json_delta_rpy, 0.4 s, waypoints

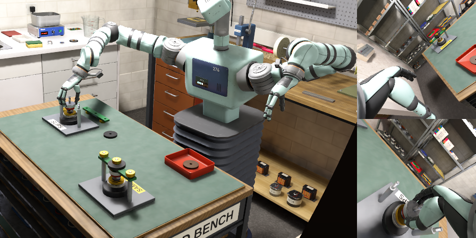R 562 -345 105, 1 0 -100, 99 -13 1, 36, tips 14 15 104, 20 64 105, 5 65 105. L 397 459 282, 0 0 -100, -100 0 0, 81, tips 13 10 103, 18 -89 104, 3 -90 105. Camera 1547 996 767, -72 -57 -40, -64 76 7

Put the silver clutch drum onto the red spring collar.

{"right": {"position": {"x": -0.2, "y": 0.1, "z": -2.1}, "rotation": {"roll": 0.0, "pitch": 0.2, "yaw": 0.0}, "grip": 0.53, "thumb": {"thumb_x": -0.3, "thumb_y": -3.1, "thumb_z": 0.2}, "index": {"index_x": 0.4, "index_y": 2.6, "index_z": 0.1}, "middle": {"middle_x": 0.0, "middle_y": 4.3, "middle_z": 0.2}}, "left": {"position": {"x": 0.0, "y": 0.6, "z": -0.2}, "rotation": {"roll": 0.1, "pitch": 0.0, "yaw": -0.1}}}
